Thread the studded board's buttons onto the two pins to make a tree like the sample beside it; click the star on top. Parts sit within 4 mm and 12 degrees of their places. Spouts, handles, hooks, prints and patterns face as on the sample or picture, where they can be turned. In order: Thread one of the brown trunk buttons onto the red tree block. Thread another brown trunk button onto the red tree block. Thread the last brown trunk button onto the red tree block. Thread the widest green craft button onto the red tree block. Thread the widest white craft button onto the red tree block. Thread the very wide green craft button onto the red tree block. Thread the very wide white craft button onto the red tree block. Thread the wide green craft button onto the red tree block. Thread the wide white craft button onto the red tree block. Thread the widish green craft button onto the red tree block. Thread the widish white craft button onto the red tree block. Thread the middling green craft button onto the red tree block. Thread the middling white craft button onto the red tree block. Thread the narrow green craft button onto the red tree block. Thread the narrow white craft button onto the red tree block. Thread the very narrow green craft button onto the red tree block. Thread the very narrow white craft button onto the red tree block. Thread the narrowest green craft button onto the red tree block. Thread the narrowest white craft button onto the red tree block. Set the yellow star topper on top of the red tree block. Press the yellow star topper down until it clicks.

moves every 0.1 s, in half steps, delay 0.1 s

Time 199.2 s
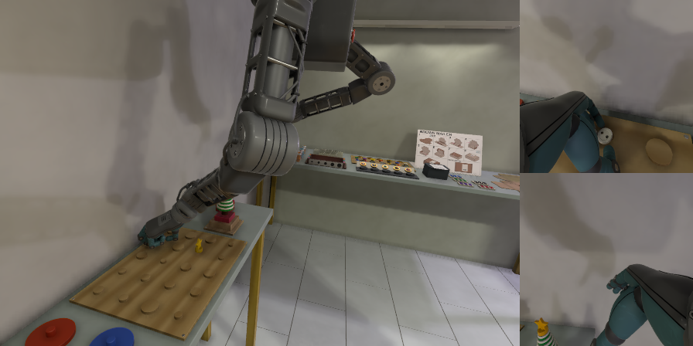C517 R494553541455580459415476546096t515488623i521606624m504606625r487607622e613484525 L431618434486594531592500540020t517477607i517429607m506456574r490460566e503523366

L499500499t500494499i500506500
L497500497t500488500i501512501
Lt501491500i501506500
Lt500500499i500500499m500500499r500500499
Lt501497497i501504496m500500497r500500497
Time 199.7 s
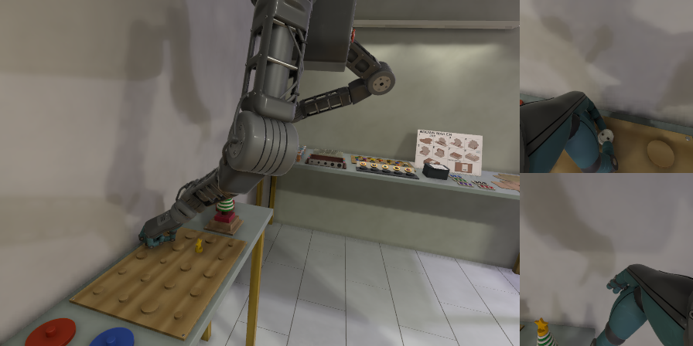C517 R494553541455580459415476546096t515488623i521606624m504606625r487607622e613484525 L430618433486594531592500540010t517470608i517435609m506456574r490460566e503523366

Lt500493495i501508495
L501492501i501507497m500500497r500500497
L501480501t501490496i502509497m500500497r500500497
L500466500t501494498i501506498m500500497
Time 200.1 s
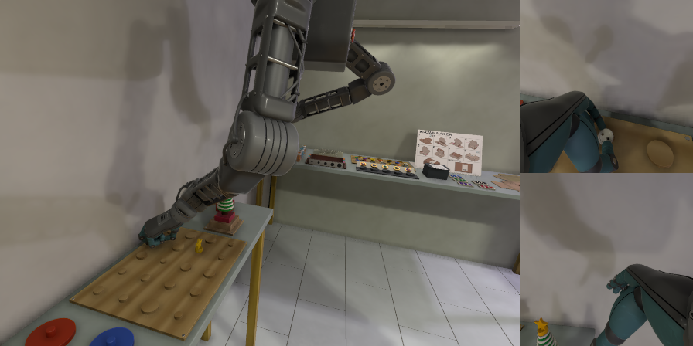C517 R494553541455580459415476546096t515488623i521606624m504606625r487607622e613484525 L431617434486594531592500540010t517471606i518435607m507456570r490460562e503523366

L499460499t500496499i500504499m500500497r500500497e497492476
L499470499i500504499m500500497
L500488500m500500497r500499497
Lm500500497
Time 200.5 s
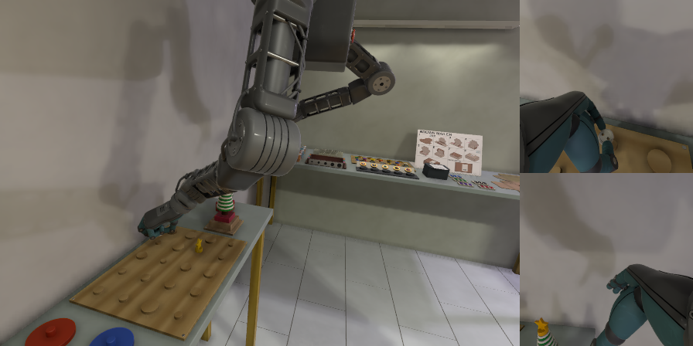C517 R494553541455580459415476546096t515488623i521606624m504606625r487607622e613484525 L431611433486594531592501540010t517471606i518435607m507456567r490460559e503521362

hold
Lm500499498r500499499
hold
L506486500
L517462501500498500500r500499499
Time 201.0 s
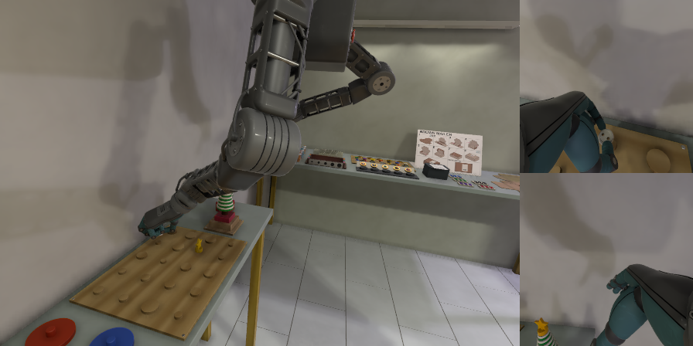C517 R494553541455580459415476546096t515488623i521606624m504606625r487607622e613484525 L431611433486594531592500540010t517471606i517435608m507455563r490458557e503521362

L535434506500494500500
L556414520499492499500e534490478
L572406535499488499500e540496491
L579410547500486497500t500495498i501505498
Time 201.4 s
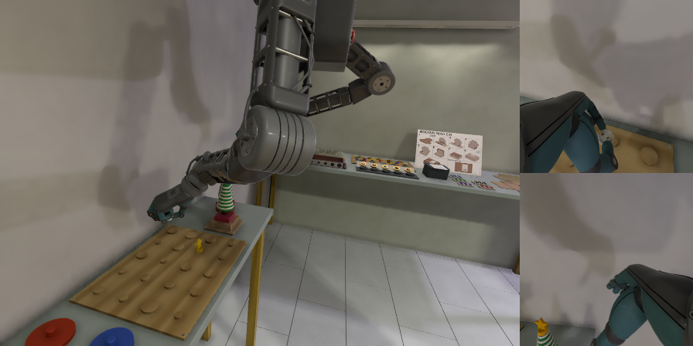C517 R494553541456580459415476546096t515488623i521606624m504606625r487607622e613484525 L439596436485594530590500544010t517471606i517435608m507455563r490457556e508520357

L584420559500484497500t500493497i501506497
L587430567500482497500t501492497i502507497
L588438574500482497500t501491496i502508496e553516565
L589448579500482497500t501490496i501509496e550514574
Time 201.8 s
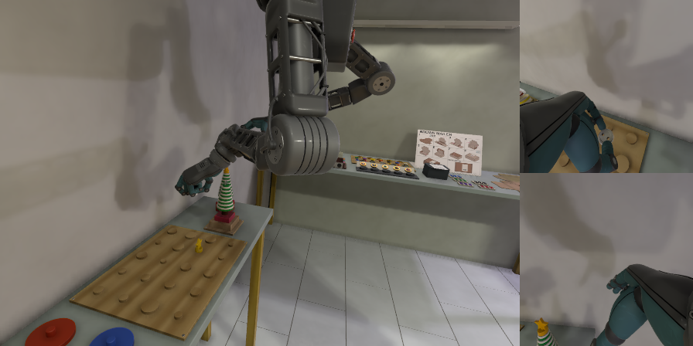C517 R494553541455580459415476546096t515488623i521606624m504606625r487607622e613484525 L454582446484594529585499553010t517471606i518435608m507455563r490457556e519521363

L589460579499486499500e548512578
L589476579499488499500i501510496e547506576
L574492565500492497500t500493497i501507497e536502564
L553504544t501495498i501505498m500500499e523500544
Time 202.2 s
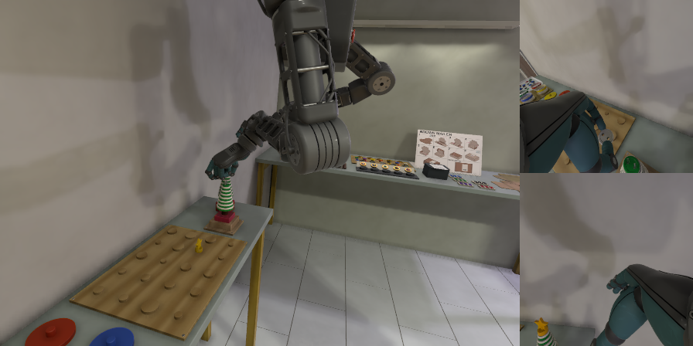C517 R494553541455580459415476546096t515488623i521606624m504606625r487607622e613484525 L475573464482595526578498562010t517471606i517435608m507455563r490457556e529524378

L528510523500498500500e511500522
L511506509
Lt500495498
hold
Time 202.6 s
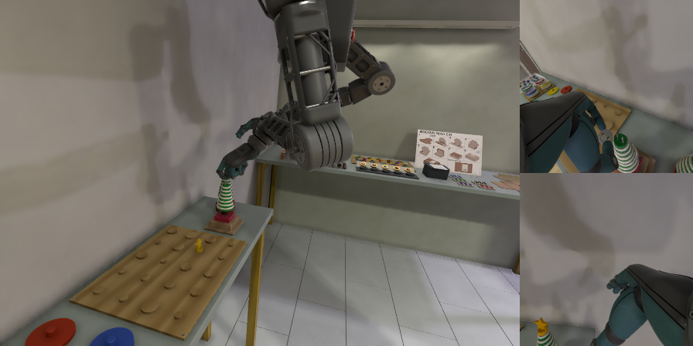C517 R494553541456580459415476546096t515488623i521606624m504606625r487607622e613484525 L480575468482595526577497564010t518471606i518435608m507455562r490457556e532523384

hold
L487508512506504495500
L477514523512508489500
L476514521
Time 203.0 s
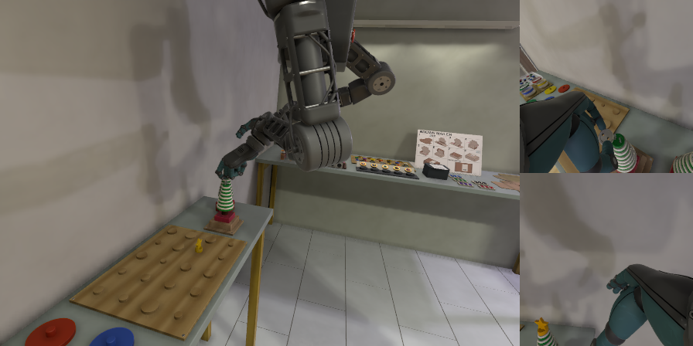C517 R494553541456580459415476546096t515488623i521606624m504606625r487607622e613484525 L480575469483595528578495563010t517471606i518435608m507455562r490457556e531524384

L489512512504504496500
L498510504
L499510499
L499508499
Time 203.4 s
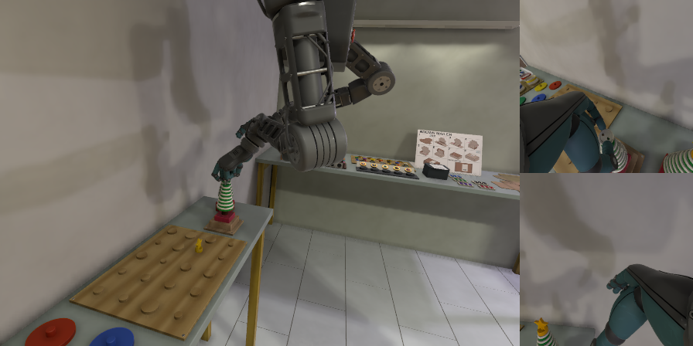C517 R494553541455580459415476546096t515488623i521606624m504606625r487607622e613484525 L477578472488594532579490560010t517471606i518435608m507455562r490457556e529524385

L500508500
hold
hold
L500500500
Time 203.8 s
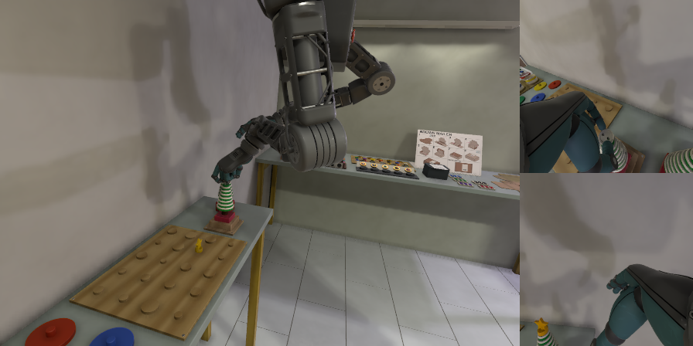C517 R494553541455580459415476546096t515488623i521606624m504606625r487607622e613484525 L477579472488594532579490560010t517471606i518435608m507455562r490457556e529524385

hold
L500502500
L500508500
L500516500
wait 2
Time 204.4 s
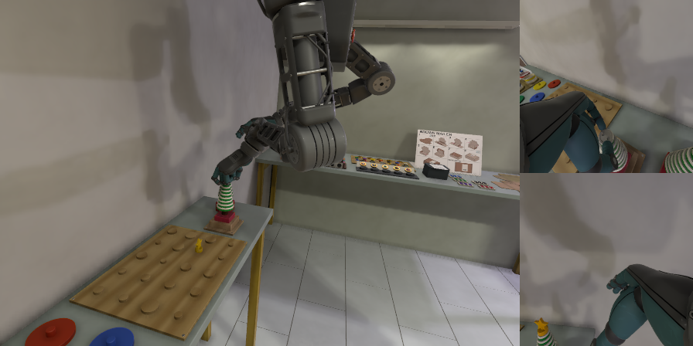C517 R494553541455580459415476546096t515488623i521606624m504606625r487607622e613484525 L476581472488594532579490560010t517471606i518435608m507455562r490457556e529524385

L500500500
hold
Li501504499m500500501
Lt500498503i499500505
Lt501509513i497487515m500501504r500500502
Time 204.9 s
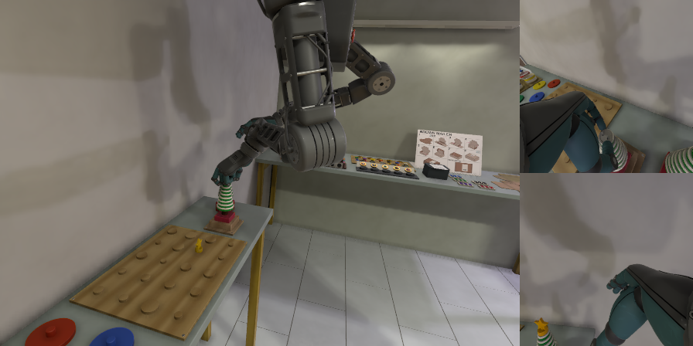C517 R494553541455580459415476546096t515488623i521606624m504606625r487607622e613484525 L476582472488594532579490560010t517470606i518435608m507455563r490457556e529524385

Lt496526517i496469516m500502507r500502505
L503506500499500499500t499537513i497460511m500501509r500502508
Lt501530504i501474501m500501507r500502507
Lt500517498m500499505r500501505
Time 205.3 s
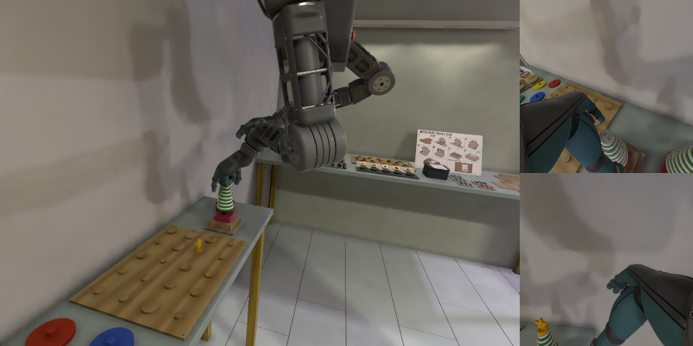C517 R494553541455580459415476546096t515488623i521606624m504606625r487607622e613484525 L477582472488594532579490560058t516502625i514400625m507457571r490459562e529524385

Li501497499
hold
hold
L505492490t500494501i500503501
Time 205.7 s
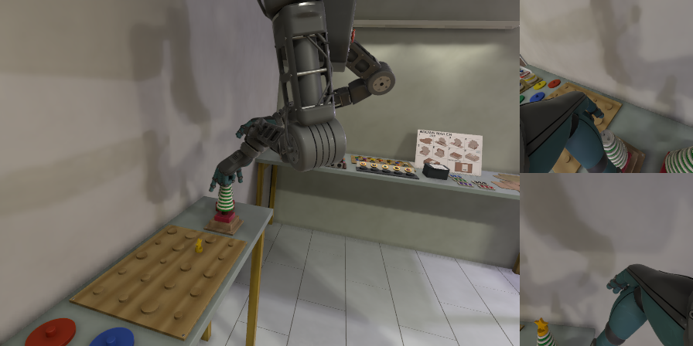C517 R494553541455580459415476546096t515488623i521606624m504606625r487607622e613484525 L476582472488594532579490560071t516512623i515396624m507456575r490460566e529524385

L508486479t500483501i500512501
L508486458500506500500i500512501
L502492442501512501500t499487500i500510499e493490426
L491500430503522503500t499486500i499509499e477484405
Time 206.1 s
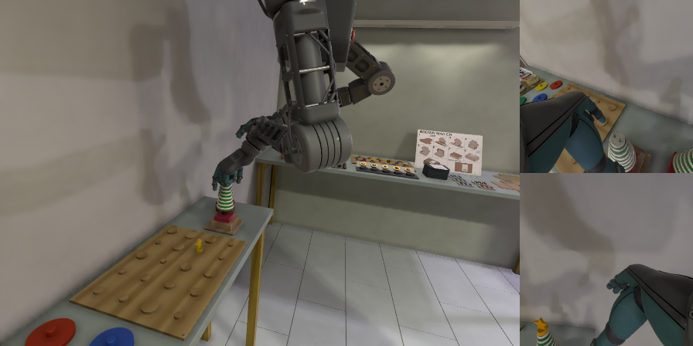C517 R494553541456580459415476546096t515488623i521606624m504606625r487607622e613484525 L478579466489594532581490558049t516496624i515409626m507456575r490460566e530524381

L484508431503532503500t500485500i500511500e466478396
L480514435503538503500t500486500i500513500e458472396
L478518439504540504500t500490500i500512500e450466402
L475520445504540504500t500502500i500501500e446462409
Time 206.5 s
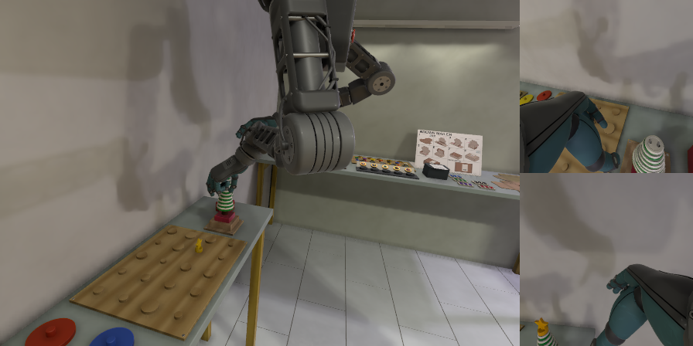C517 R494553541456580459415476546096t515488623i521606624m504606625r487607622e613484525 L475581453495593536592491538025t515480624i515423625m507456575r490460566e524519360

L475522448504540504500t500497499i500505499m500500499r500500499e442458417
L476522452504542504500t500498500i500505500r500500501
L477524451504542504500i500504500r500500501
L477526453504542504500t500500501
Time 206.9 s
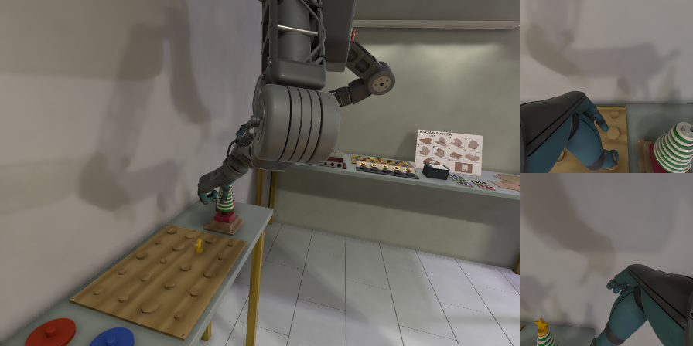C517 R494553541455580459415476546096t515488623i521606624m504606625r487607622e613484525 L470585444502592539599493513020t515477624i515428625m507456574r490460565e512511343

L476528455504542504500t501492499i501508499m500500499r500500498
L474528456504542504500t500500499i500500501m500500501r500500499
L473530455503540503500t500493499i500506499m499500500
L473534455503540503500t499503500i499498500m500500501r500500501
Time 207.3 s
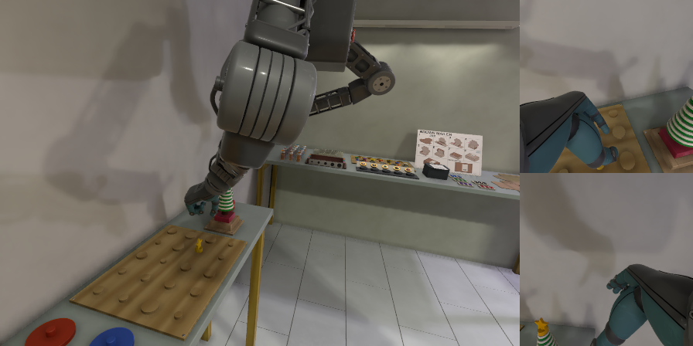C517 R494553541455580459415476546096t515488623i521606624m504606625r487607622e613484525 L466590435511591539598496482013t516473624i516433625m507456573r490460565e502502333

L473538455504538504500t500503501
L473542455504536504500t500504501
L474546459503532503500
L481542469501520501500
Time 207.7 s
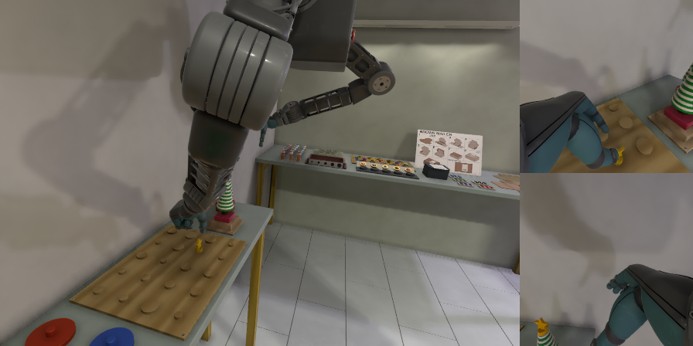C517 R494553541455580459415476546096t515488623i521606624m504606625r487607622e613484525 L460598425518591537590499456016t515475624i515431625m507456574r490460566e494497330

L490534482500510500500
L497520494
L497508500500500500500
hold
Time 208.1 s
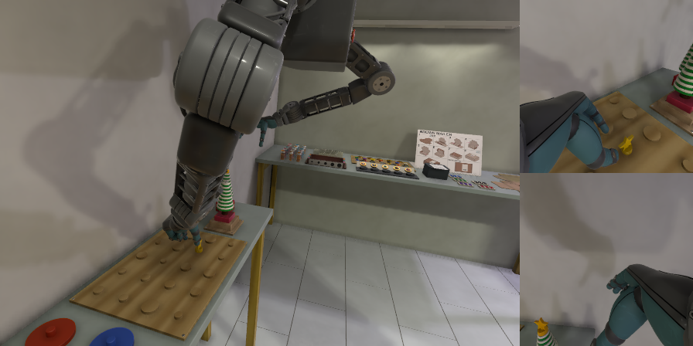C517 R494553541455580459415476546096t515488623i521606624m504606625r487607622e613484525 L457605421522591535585500447017t515476625i515431625m507456574r490460566e492498332

hold
L509508516
L519520531
L523536538
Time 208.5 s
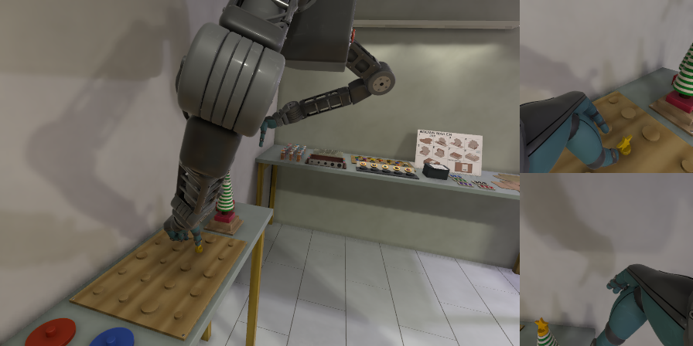C517 R494553541455580459415476546096t515488623i521606624m504606625r487607622e613484525 L459606422522591535585500448017t515476625i515431625m507456574r490460566e492499332

L517546528
L509542513
L504530504
L500514500
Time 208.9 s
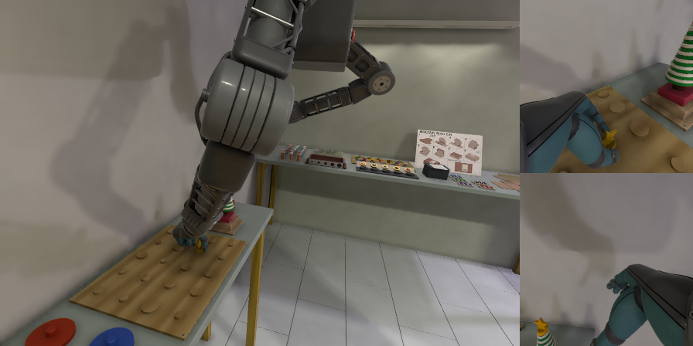C517 R494553541455580459415476546096t515488623i521606624m504606625r487607622e613484525 L462614427522591536585500448017t515476625i515431625m507456574r490460566e496507339

hold
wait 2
Lt500494500i500504500
hold
Lt499494500i500504500
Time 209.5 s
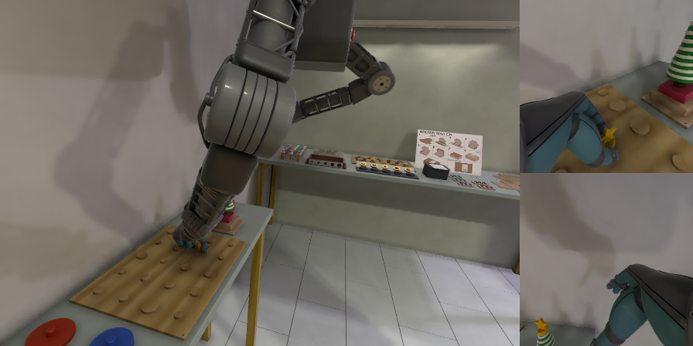C517 R494553541455580459415476546096t515488623i521606624m504606625r487607622e613484525 L462616427522591535585500448016t515475625i515432625m507456574r490460566e497508340

Lt499495500i500504500
Lt500495499i501504500
hold
Lt501488496i502511496m500500498r500500498
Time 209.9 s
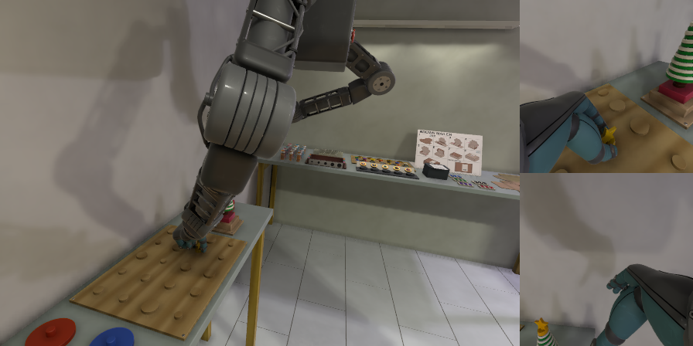C517 R494553541455580459415476546096t515488623i521606624m504606625r487607622e613484525 L462615427522591535585500448009t515470625i515436626m507456574r490460566e497508340

Lt501484495i502516495m500500497r500500497
Lt500490497i501509497m500500497r500500497
Lm500500497r500500497
Lt501491497m500500497r500500497
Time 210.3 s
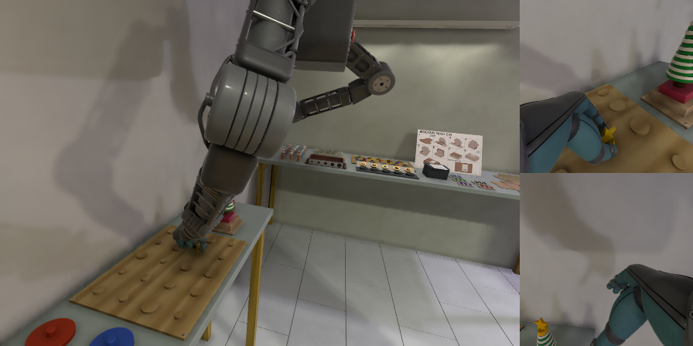C517 R494553541455580459415476546096t515488623i521606624m504606625r487607622e613484525 L462616427522591535585500448007t515468624i515437625m507456572r490460563e497508340

Lm500500497r500500497
L500496500
L500488500m500500497r500499497
L499474499
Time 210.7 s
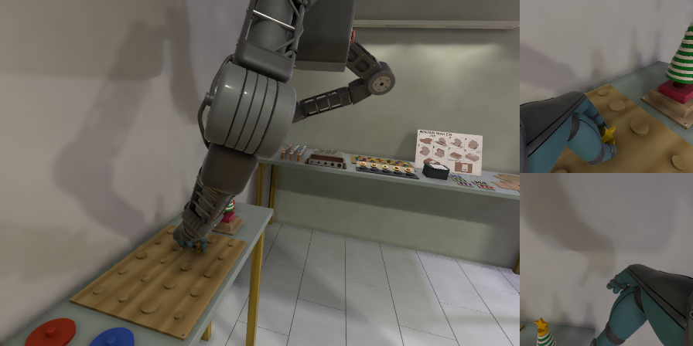C517 R494553541455580459415476546096t515488623i521606624m504606625r487607622e613484525 L462615427522591535585500448007t515468624i515436625m507456568r490460560e497508340

L499460499m500500497r500499498
L499462499e477474477
L500480500m500500497r500499499
hold
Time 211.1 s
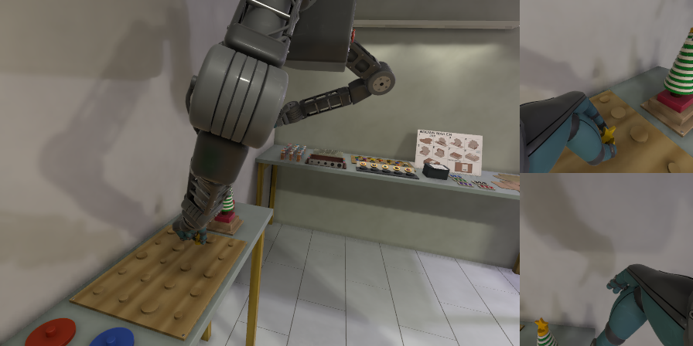C517 R494553541455580459415476546096t515488623i521606624m504606625r487607622e613484525 L462608427521591535585500448007t515468624i515436625m507456565r490459557e494503336

hold
Lt501491498m500499500r500499499
L501482501
L501452504
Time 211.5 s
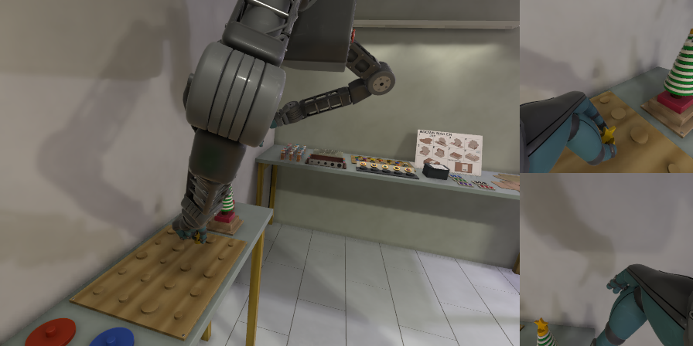C517 R494553541455580459415476546096t515488623i521606624m504606625r487607622e613484525 L462608427522591535585500448007t515468624i515436625m507455563r490457556e493503336

L501418510
L504392523t501489497i501510497
L510380544
L515382565t502487496i502512496e458470492
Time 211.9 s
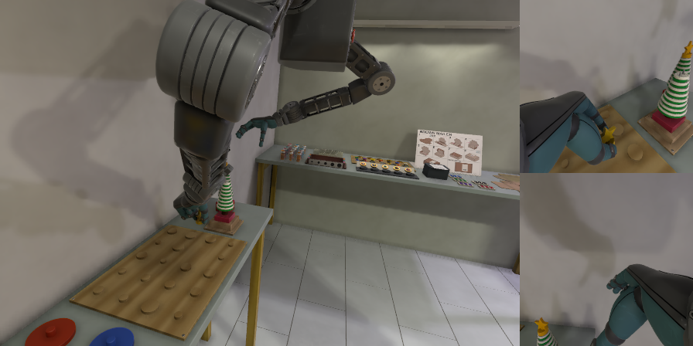C517 R494553541455580459415476546096t515488623i521606624m504606625r487607622e613484525 L462590431521591535585500448007t515468624i515437625m507455563r490457556e488495330

L521396583499502499500t502485495i502515495
L524414599t502483494i503517494
L529440614t502481493i503519493
L529466619t502479492i504521492
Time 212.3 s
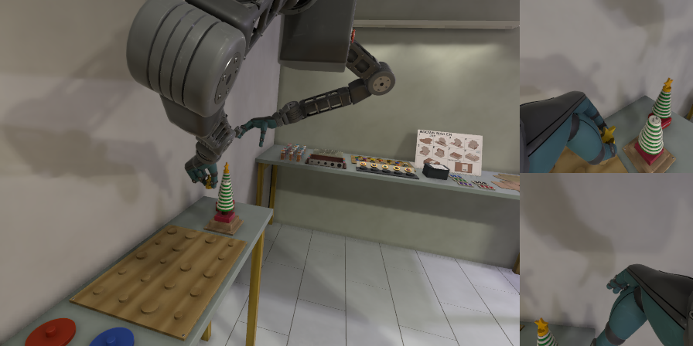C517 R494553541455580459415476546096t515488623i521606624m504606625r487607622e613484525 L467570449522591535585499448007t516468624i515437625m507455563r490457556e481494332

L525490603t501486496i502514496e491570580
L516508572t500492498i501509498m499500499
L508514536t501492498
L504508513
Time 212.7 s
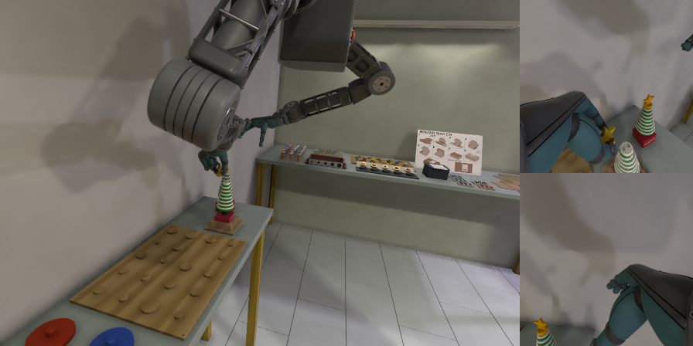C517 R494553541455580459415476546096t515488623i521606624m504606625r487607622e613484525 L471569467522591535585499448007t516468624i515436625m506455562r490457556e479507347

hold
L500500500
hold
L508506509500498500500
L523516523500496503500
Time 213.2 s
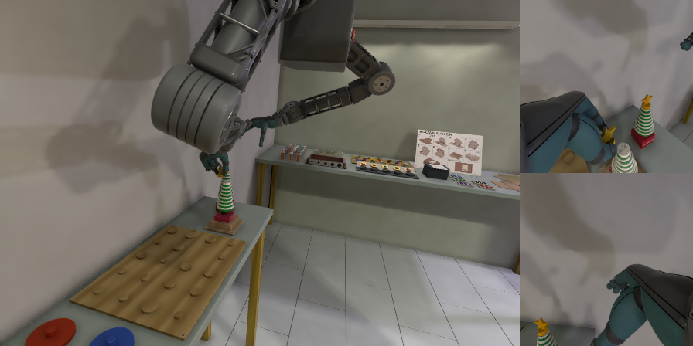C517 R494553541455580459415476546096t515488623i521606624m504606625r487607622e613484525 L472569468522591535585499448007t516468624i515437625m506455562r490457556e480508348

L530520527501496504500
L520518517500498503500
L507512505
L501512501
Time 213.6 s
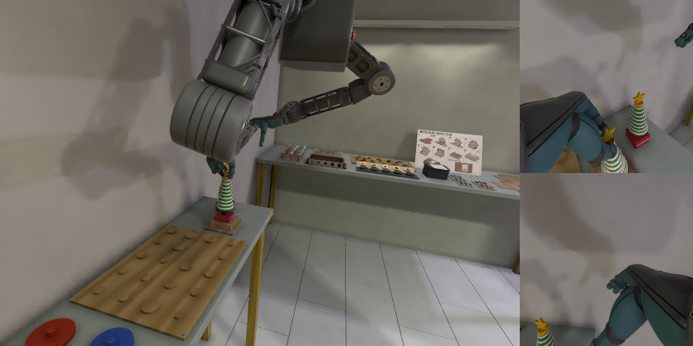C517 R494553541456580459415476546096t515488623i521606624m504606625r487607622e613484525 L476572472520591536586501450007t516468624i515437625m506455562r490457556e484513352

L501510501
L500510500
L499508499
hold
